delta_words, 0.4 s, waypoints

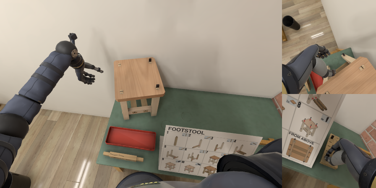R 557 796 85, -22 95 20, 17 -17 97, 0, tips 15 38 124, 17 55 126, 6 43 70, -9 40 62, -21 40 56. L -239 510 509, 63 72 30, 76 -64 -7, 58, tips 15 -10 124, 21 -84 125, 4 -83 125, -12 -84 122, -28 -86 110. Base. Head -14 54. Camera 843, 0 80 59, 100 0 0

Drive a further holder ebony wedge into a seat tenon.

R left 1 up 9 near 1t501508497i501490497m500500495r499501496l500501496 L right 0 close 1t500500500i500500500m500501500r500500500l500500500 B500500500
